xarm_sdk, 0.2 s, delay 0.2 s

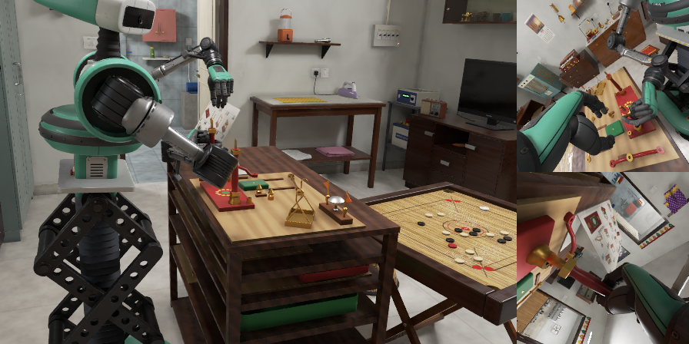R 396 219 169, 100 2 -1, -2 100 0, 0, tips 15 44 123, 23 53 125, 6 50 124, -10 42 56, -22 42 51. L 407 274 307, 1 -5 -100, -11 99 -5, 42, tips 15 -18 124, 23 -75 125, 7 -75 126, -10 -40 66, -21 -39 60. Base. Camera -61 -1365 563, 35 89 -29, 94 -35 3
right.set_servo_cartesian([396.3, 219.5, 168.7, -141.4, 89.6, -140.5])
right.set_gripper_position(0)
right.move_thumb(15.3, 43.9, 123.2)
right.move_index(22.8, 52.7, 124.6)
right.move_middle(6.5, 50.1, 124.0)
right.move_ring(-9.8, 42.4, 56.1)
right.move_little(-21.9, 41.7, 51.1)
left.set_servo_cartesian([407.1, 274.2, 307.3, -177.2, 0.0, -173.4])
left.set_gripper_position(375)
left.move_thumb(15.2, -18.0, 124.5)
left.move_index(23.4, -75.3, 125.2)
left.move_middle(6.6, -75.4, 125.5)
left.move_ring(-10.0, -40.0, 65.9)
left.move_little(-21.0, -38.8, 59.6)
base.move(0.0, 0.0, 0.0)

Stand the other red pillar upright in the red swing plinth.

right.set_servo_cartesian([396.3, 219.5, 168.6, -137.2, 89.6, -136.3])
right.move_thumb(15.5, 56.9, 118.1)
right.move_index(21.5, 46.3, 122.1)
right.move_middle(6.0, 44.5, 120.5)
right.move_ring(-9.8, 43.7, 55.5)
right.move_little(-21.2, 41.0, 51.8)
left.set_servo_cartesian([383.6, 230.1, 281.5, -177.6, -0.5, -185.6])
left.set_gripper_position(372)
left.move_thumb(15.4, -18.2, 123.7)
left.move_index(23.3, -75.3, 125.2)
left.move_middle(6.5, -75.3, 124.8)
left.move_ring(-10.1, -39.9, 65.9)
left.move_little(-20.6, -38.9, 59.6)
base.move(0.1, -0.2, 0.0)
